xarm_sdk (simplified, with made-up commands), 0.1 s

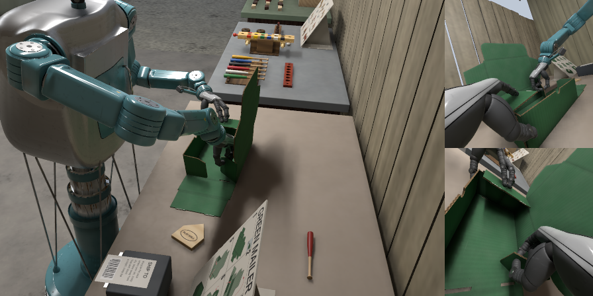R 483 34 43, 1 -1 -100, 59 81 0, 0, tips 18 36 108, 20 49 108, 6 45 61. L 387 239 69, 19 -67 -72, -76 36 -54, 86, tips 18 -9 125, 21 -105 124, 11 -116 122. Base. Camera 685 -1021 777, -17 83 -53, 98 22 3
right.set_servo_cartesian([483.2, 33.9, 42.7, -179.8, 1.1, 143.8])
right.set_gripper_position(0)
right.move_thumb(18.1, 36.0, 107.9)
right.move_index(19.6, 49.3, 108.0)
right.move_middle(6.3, 45.4, 61.4)
left.set_servo_cartesian([386.6, 239.4, 69.4, -143.1, -26.2, -133.7])
left.set_gripper_position(766)
left.move_thumb(18.3, -9.3, 124.7)
left.move_index(21.2, -105.5, 123.9)
left.move_middle(11.4, -116.1, 122.3)
base.move(0.0, 0.0, 0.0)

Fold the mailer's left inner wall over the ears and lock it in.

right.set_servo_cartesian([482.3, 34.6, 39.7, -179.9, 1.0, 143.8])
right.move_thumb(19.1, 55.9, 96.9)
right.move_index(24.5, 29.2, 87.0)
right.move_middle(6.3, 45.0, 62.3)
left.set_servo_cartesian([388.8, 240.0, 68.1, -146.3, -27.9, -131.8])
left.set_gripper_position(730)
left.move_thumb(19.4, -12.5, 124.7)
left.move_index(21.1, -104.5, 124.6)
left.move_middle(11.6, -115.1, 122.4)
